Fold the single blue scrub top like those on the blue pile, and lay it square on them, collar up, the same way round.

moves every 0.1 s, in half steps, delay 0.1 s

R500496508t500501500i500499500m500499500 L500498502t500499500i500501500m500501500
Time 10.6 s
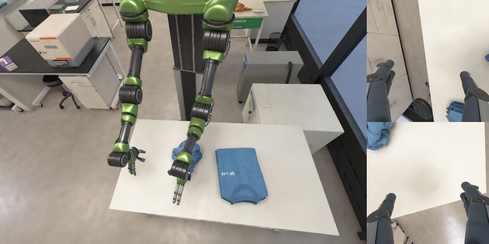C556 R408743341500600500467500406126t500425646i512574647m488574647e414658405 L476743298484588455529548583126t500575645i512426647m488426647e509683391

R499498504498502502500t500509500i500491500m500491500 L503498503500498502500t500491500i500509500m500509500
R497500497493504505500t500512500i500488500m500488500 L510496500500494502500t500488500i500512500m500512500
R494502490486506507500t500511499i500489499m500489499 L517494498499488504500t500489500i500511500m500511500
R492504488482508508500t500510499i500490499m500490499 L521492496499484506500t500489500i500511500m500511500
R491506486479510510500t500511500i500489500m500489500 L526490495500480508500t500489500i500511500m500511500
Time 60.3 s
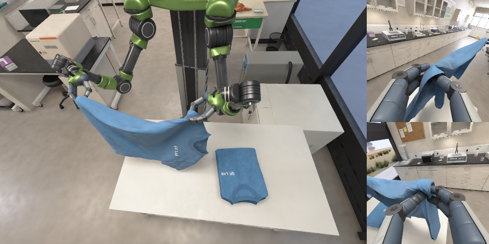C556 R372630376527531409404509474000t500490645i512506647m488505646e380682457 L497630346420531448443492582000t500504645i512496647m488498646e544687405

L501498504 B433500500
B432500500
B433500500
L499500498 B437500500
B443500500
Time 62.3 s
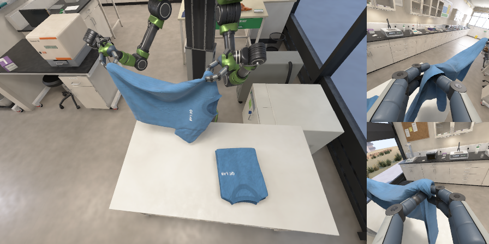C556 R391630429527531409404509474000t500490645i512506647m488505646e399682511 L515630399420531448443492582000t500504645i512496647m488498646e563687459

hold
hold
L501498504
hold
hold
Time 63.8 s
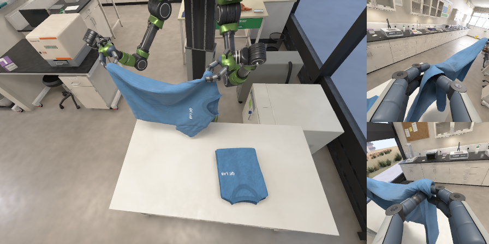C556 R391630429527531409404509474000t500490645i512506647m488505646e399682511 L515630399420531448443492582000t500504645i512496647m488498646e562687459

hold
hold
hold
hold
hold
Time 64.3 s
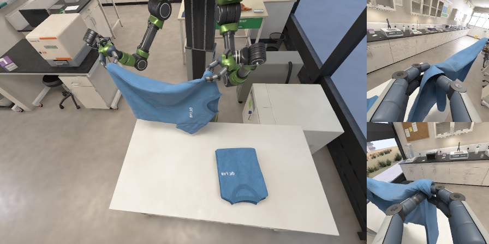C556 R391630429527531409404509474000t500490645i512506647m488505646e399682511 L515630399420531448443492582000t500504645i512496647m488498646e562687459

hold
hold
hold
hold
hold
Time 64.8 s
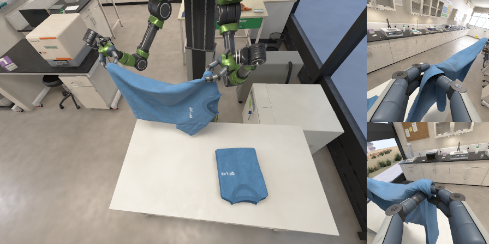C556 R391630429527531409404509474000t500490645i512506647m488505646e399682511 L515630399420531448443492582000t500504645i512496647m488498646e562687459

hold
hold
hold
hold
hold
hold
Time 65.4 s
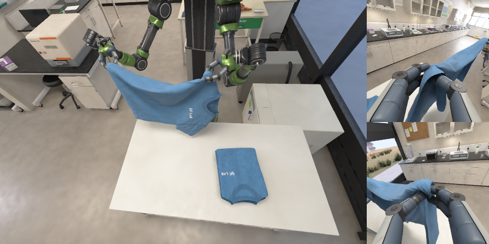C556 R391630429527531409404509474000t500490645i512506647m488505646e399682511 L515630399420531448443492582000t500504645i512496647m488498646e562687459

hold
hold
hold
hold
hold
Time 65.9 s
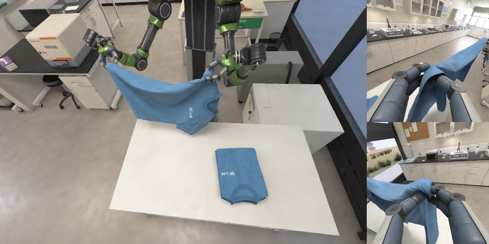C556 R391630429527531409404509474000t500490645i512506647m488505646e399682511 L515630399420531448443492582000t500504645i512496647m488498646e562687459

R501500510 L504500513501502502500
R502502520501502498500 L505504524503502503500
R501506531501502496500 L508506533503504503500
R501506539500502494500 L508508541506506505500
R500508544500502494500 L510508547506508505500
R502510549502504493500 L509510554506508507500
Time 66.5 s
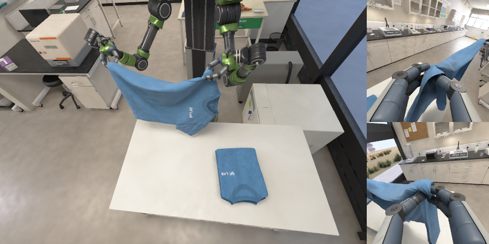C556 R391631433527531409404511475000t500490645i512506647m488505646e400683514 L516631403419530450445490583000t500504645i512496647m488498646e563689462

R501512554504504493500 L511512559509508508500
R501514560504504491500 L511514568509510508500
R501514566504504491500 L513516573509512510500
R500516571503504489500 L515516579509512510500
R501516575503504489500 L513518582509512510500
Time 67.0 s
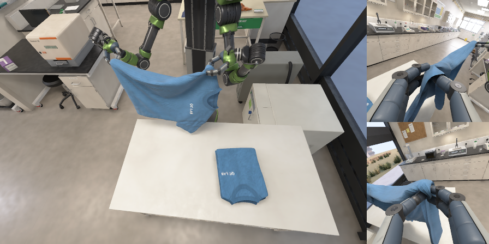C556 R390634444526531409404517478000t500490645i512506647m488505646e401688521 L518634416414528457451482585000t500504645i512496647m488498646e564694470

R499518575503504489500 L514518583511512509500
R501518575503504489500 L514518583511514509500
R500518573503504489500 L513518582512514511500
R502516570504504491500 L514516577509514510500
R501514566504504491500 L513516573509512510500
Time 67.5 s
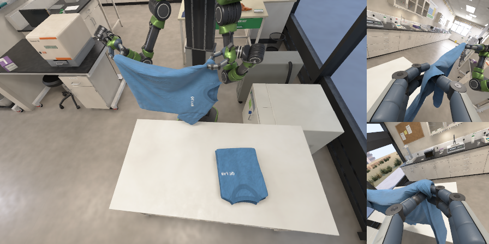C556 R390638459525531408405525482000t500490645i512505647m488505646e405694531 L520638433409525467460473588000t500504645i512496647m488498646e564700482

R501514560504504491500 L513514567509510508500
R499512554502504491500 L512514561509510508500
R500510548502504493500 L509512554506508507500
R500508544503502495500 L508510548506508507500
R502508537503502495500 L508508541506506505500
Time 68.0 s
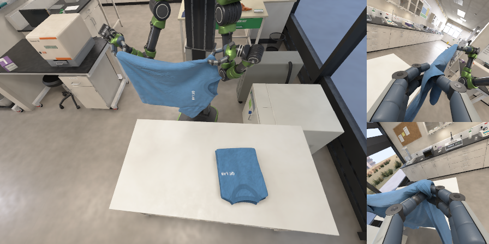C556 R390641471524531408406531486000t500490645i512505647m488505646e408697539 L522641446405521475469465588000t500504645i512496647m488498646e562704494

R503506530501502496500 L508506533505506503500
R502504520 L504504522502504501500
L503502512
hold
hold
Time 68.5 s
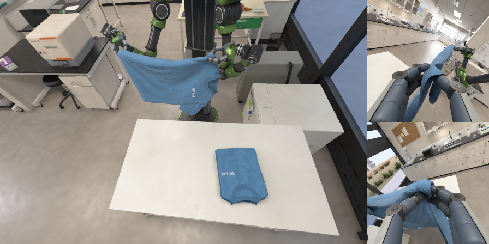C556 R390642477524531408407534487000t500490645i512505647m488505646e410699542 L523642453404519478473462588000t500504645i512496647m488498647e561706499

hold
hold
hold
L503498503
hold
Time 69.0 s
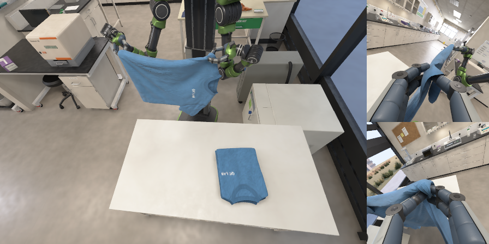C556 R390642477524531408407534487000t500490645i512505647m488505646e410699542 L523642453404519479473462589000t500504645i512496647m488498647e561706499

L505500503
hold
hold
hold
hold
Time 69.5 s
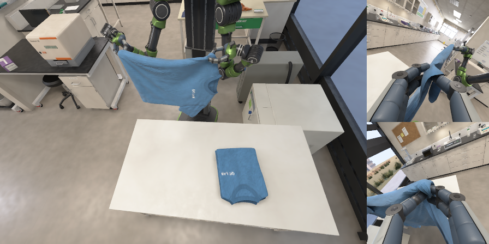C556 R390642477524531408407534487000t500490645i512505647m488505646e410699542 L524642453404519478473462589000t500504645i512496647m488498647e561706499

hold
hold
E500502
E497516
E493540
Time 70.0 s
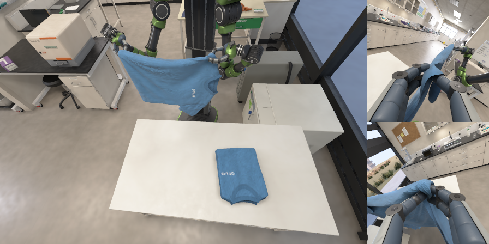C556 R390642477524531408407534487000t500490645i512505647m488505646e410699542 L524643453404519479473462589000t500504645i512496647m488498647e561706499

E489562
E488566
E491549
hold
hold
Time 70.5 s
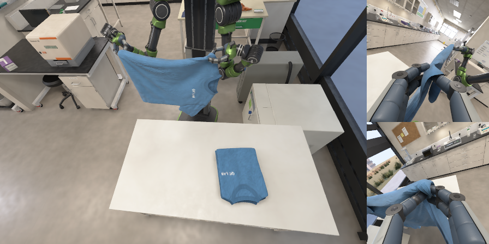C556 R390642477524531408407534487000t500490645i512505647m488505646e410699542 L524642453404519479473462589000t500504645i512496647m488498647e561706499

hold
hold
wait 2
R501508504500502500500 L501508504501496502500
R501518504500504500500 L501516504501492504500
R501528504500506500500 L501528504499488504500
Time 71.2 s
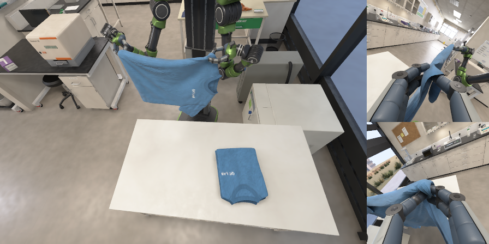C556 R390643477524532408407534487000t500490645i512505647m488505646e410699542 L524643453404519478472462588000t500504645i512496647m488498647e561706499

R501532504498508501500 L501534504499486504500
R501540502498508501500 L501540504500484506500
R501546502499510503500 L501546502500480506500
R500552500499510503500 L501552502501478508500
R500558500501512502500 L501556502501474508500
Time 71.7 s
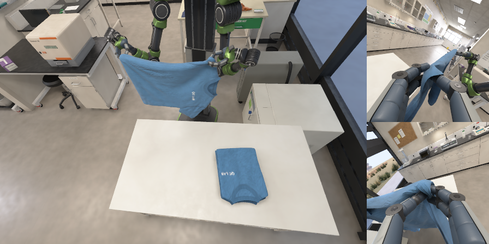C556 R390650477519531407406533492000t500490645i512505647m488505646e418702545 L523650453406515468465461585000t500504645i512496647m488498647e555708512

R499562498499514503500 L500560500501472510500
R499566498499516503500 L498564501501470510500
R501568496499514503500 L497566499501470508500
R501568496501512504500 L497564499501472504500
R500568489505508507500 L498562494499478492500
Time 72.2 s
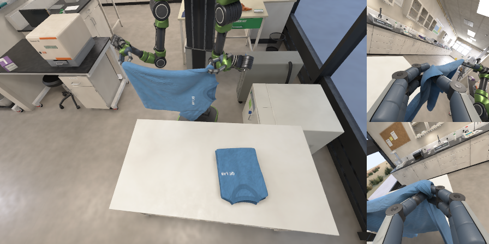C556 R389663476509530405405532501000t500491645i512505647m488505646e431706549 L523663452414509450451458577000t500504645i512496647m488498647e544706533

R498566484508504510500 L499558490497486480500
R496564476510502509500 L498556484496492472500
R495564468510500511500 L498554477497494467500
R494562464510500511500 L497554473497494467500
R493562462510500511500 L496552472497494467500
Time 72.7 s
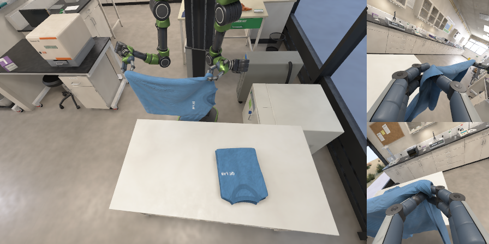C556 R388678472504535406404526506000t500491645i512505647m488505646e438707550 L522676449422518441438466571000t500504645i512496647m488498646e541704540

R492560460510500511500 L495552468497494467500
R492558460510500511500i500476486 L494550466497494467500
R492556458510498511500 L494552464496494465500
R492554458510496509500 L493554462495494468500
R492552458512494509500 L494556460495498472500
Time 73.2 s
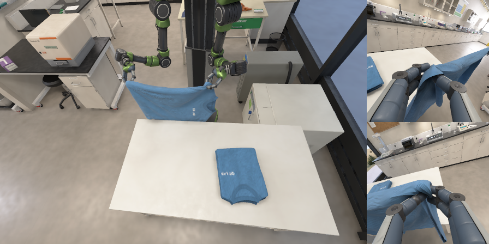C556 R386691463501542409402518507000t500491645i512505647m488504646e438707549 L521687441430534437429484569000t500504645i512496647m488498646e545705539

R492552458513492508500 L494556458494504477500
R491550456513492508500 L494556453493510481500
R490550455513492508500 L493558450493512481500
R490546455513492508500 L492556448494510483500
R491542456512492509500 L493552450495510485500
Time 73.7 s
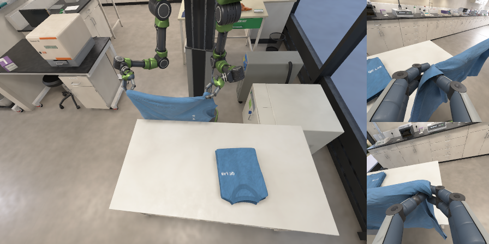C556 R384703454503550414401511503000t500491645i512505647m488504646e433706545 L519700432435543437430500572000t500504645i512496647m488498647e549707533

R492536458511492507500 L494546451495508487500
R491534463510494505500 L495542455495508487500
R493528467508494506500 L494538460496508489500
R494524470508496506500 L494534464496506489500
R495518474506496504500 L495528468497506491500
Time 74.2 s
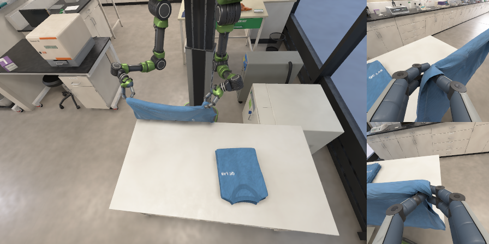C556 R382711445506557418400507498000t500491645i512505647m488504646e428704539 L517710421435547440436509576000t500504645i512496647m488498647e552708523

R496516478 L497522473497504492500
R498510488503498501500 L498514484
hold
hold
L503498501
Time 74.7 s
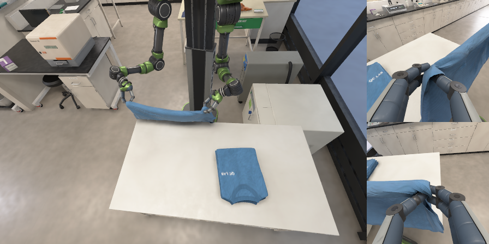C556 R381715440506560420400505496000t500491645i512505647m488504646e425703536 L516715416436549441438513578000t500504645i512496647m488498647e553708518

hold
hold
hold
hold
hold
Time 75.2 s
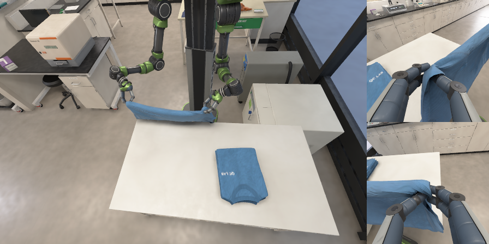C556 R381715440506560420400505496000t500491645i512505647m488504646e425703536 L516715416436549441438513578000t500504645i512496647m488498647e553708518

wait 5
B502500500
B508500500
B518500500
B529500500
B538500500
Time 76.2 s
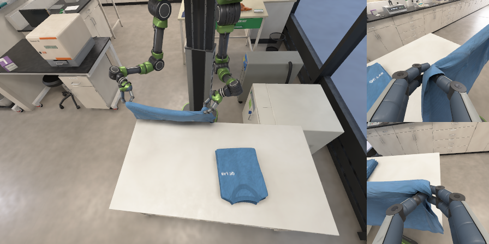C556 R380714438506560420400505496000t500491645i512505647m488504646e424703533 L516714414436549441438513578000t500504645i512496647m488498647e552708515

B545500500
B551500500
B556500499
B558500499
B559500500
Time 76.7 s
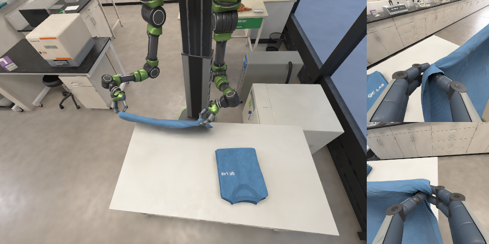C556 R372715415506560420400505496000t500491645i512505647m488504646e417703511 L507715390436549441438513578000t500504645i512496647m488498647e544708492

B558500500
B556500500
B552500500
B546500500
B539500500
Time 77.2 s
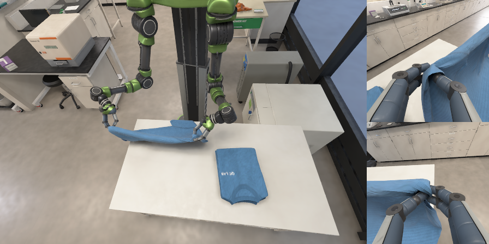C556 R362715387506560420400505496000t500491645i512505647m488504646e407703483 L498715362436549441438513578000t500504645i512496647m488498647e534708465

B530500500
B521500500
B511500499
hold
hold
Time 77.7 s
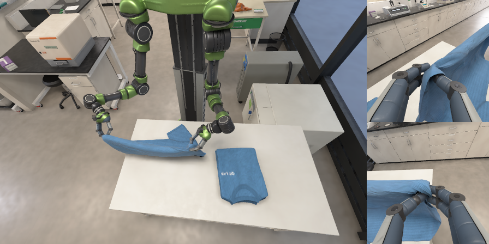C556 R357715374506560420400505496000t500491645i512505647m488504646e402703470 L493715349436549441438513578000t500504645i512496647m488498647e529708452

hold
hold
hold
hold
hold
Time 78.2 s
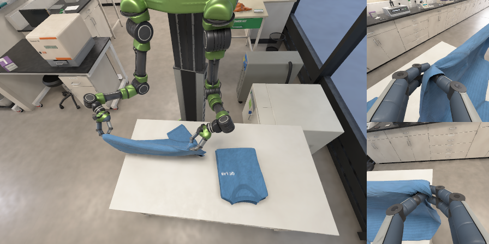C556 R357715375506560420400505496000t500491645i512505647m488504646e402703470 L493715350436549441439513578000t500504645i512496647m488498647e529708451

hold
hold
hold
hold
hold
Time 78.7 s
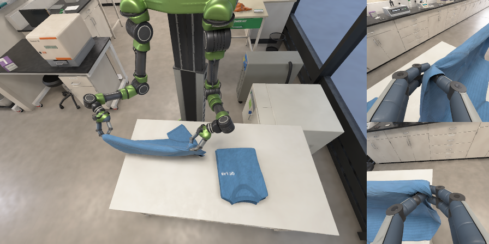C556 R357715375506560420400505496000t500491645i512505647m488504646e402703470 L493715350436549441439513578000t500504645i512496647m488498647e529708451

hold
hold
hold
hold
hold
hold
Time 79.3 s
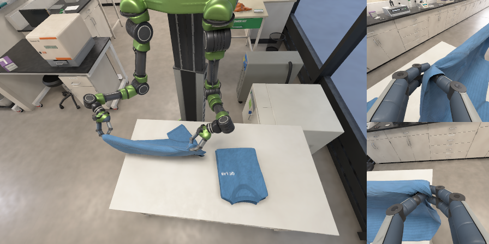C556 R357715374506560420400505496000t500491645i512505647m488504646e402703470 L493715349436549441439513578000t500504645i512496647m488498647e529708451

hold
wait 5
R506496500 L507498502
R513496500 L513498502498498501500
R521496499 L522496501498496501500
R527496499 L526496501498494501500
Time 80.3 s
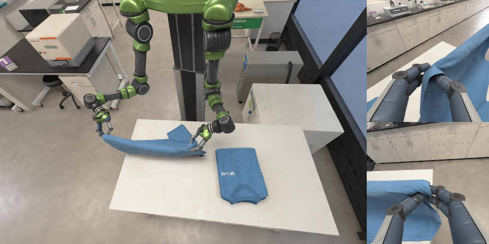C556 R358715374506560420400505496000t500491645i512505647m488504646e403703470 L494715349436549441438513577000t500504645i512496647m488498647e529708451

R531494498 L532494501496494499500
R535494496 L537496502496492499500
R537494497 L539496501496492499500
R539494497 L539496501496492501500
R539492497 L539494501496492501500
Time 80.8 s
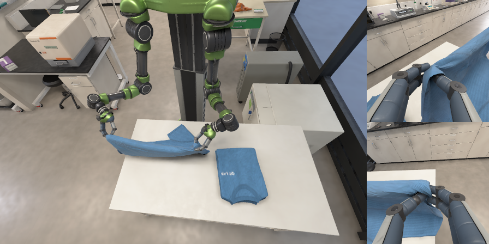C556 R365714373506560420400505496000t500491645i512505647m488504646e406704472 L501714349439547436434515574000t500504645i512496647m488498647e529708453

R539492497 L541494502496492501500
R539494497 L541494502496492501500
R537494497 L539494503496492501500
R535494496 L537494502496492499500
R531494498 L532494501496494499500
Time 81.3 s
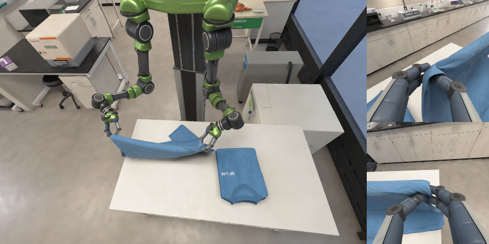C556 R373713372506560420400505496000t500491645i512505647m488504646e410706474 L509713349442545432430516570000t500504645i512496647m488498647e528708454

R525494498 L526496501497494499500
R521496499 L520496502498496501500
L513498502
R507498502
hold
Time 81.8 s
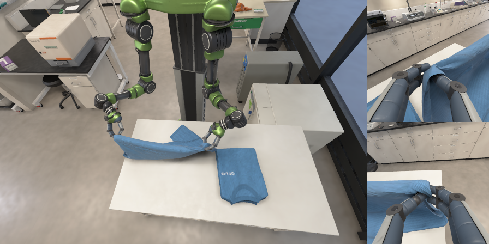C556 R377712371506560420400505496000t500491645i512505647m488504646e413706475 L514712349444543429428517567000t500504645i512496647m488498647e528708455

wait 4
L501498502
hold
hold
hold
L501498502
hold
R502494506 L501496504500498500500
R502488512497500499500 L500492506
R503482520497500497500 L500490511
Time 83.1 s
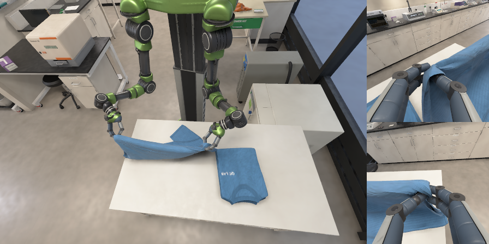C556 R377712372506560420400505496000t500491645i512505647m488504646e413706475 L514712349445543429427517567000t500504645i512496647m488498647e528708455

R503476527495502493500 L501486515500496500500
R504470530495502493500 L502484516501496502500
R506466534495502491500 L500482519501494502500
R507462538493502492500 L501482521
R506460542493502492500 L502480523499494503500
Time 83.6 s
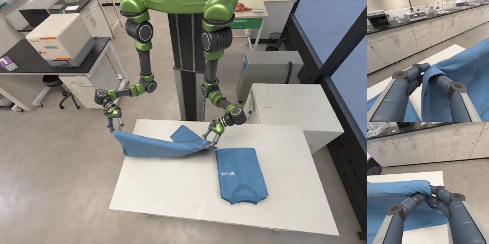C556 R378707377508557418400509497000t500491645i512505647m488504646e414707478 L513709351446543428426516565000t500504645i512496647m488498647e527708457

R505454545492502490500 L502476525499494503500
R507450549492502488500 L501474527499492503500
R508448552490502489500 L499472528501492502500
R508446552490502489500 L499472528501494504500
R508446552490502489500 L501472527501494504500
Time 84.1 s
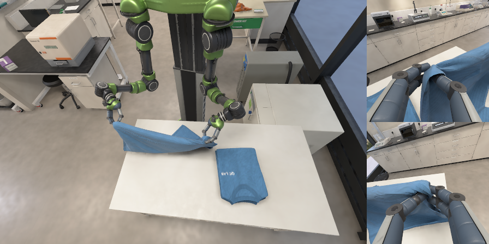C556 R380697386510552415401516498000t500491645i512505647m488504646e417707482 L514704356449543425422515561000t500504645i512496647m488498647e525707462

R508446552492502488500 L501472527501494504500
R507450550492502488500 L501474527501492502500
R507452549492502488500 L501474527499492503500
R507456544492502490500 L502476525499494503500
R506460542492502490500 L502480523501494502500
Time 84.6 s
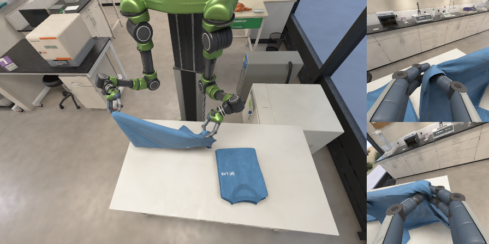C556 R381686397513545412403525499000t500491645i512505647m488504646e420708485 L514699362452542423419513557000t500504645i512496647m488498646e522706467

R506464536493502492500 L500482519501496502500
R505468532494502494500 L502484516501496502500
R506472528495502493500 L501484515
R504476524496502495500 L503488514500496500500
R504482518 L501490510
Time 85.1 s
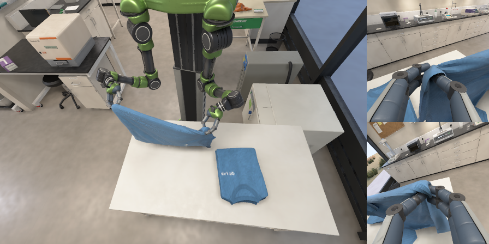C556 R382679403514541410404530499000t500491645i512505647m488504646e422708487 L514696365454542422417512555000t500504645i512496647m488498646e521706470

R501490510497500499500
hold
R501498502
hold
hold
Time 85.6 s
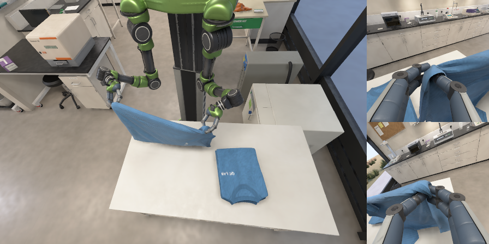C556 R382678405514540409405531499000t500491645i512505647m488504646e422708487 L514695366455542421417512554000t500504645i512496647m488498646e520705471

hold
hold
hold
hold
hold
